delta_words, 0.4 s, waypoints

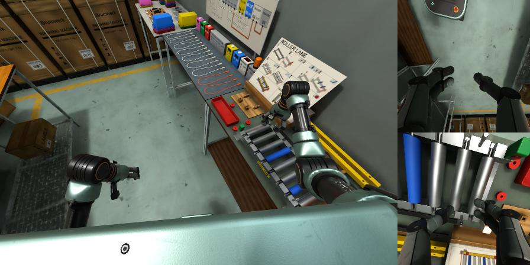R 380 615 455, 1 100 1, -64 0 77, 36, tips 0 -27 145, 12 26 146, -12 26 146. L -291 602 183, -2 98 21, -97 3 -23, 36, tips 0 27 145, 12 -26 146, -12 -26 147. Base. Camera 731, 0 83 56, 100 0 0

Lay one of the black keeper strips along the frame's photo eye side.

R right 113 up 3 near 51 ccw 26 open 1t500499501i500499500m500499500 L right 1 tipaway 0 close 1t500500500i500499500m500500500 B500500500
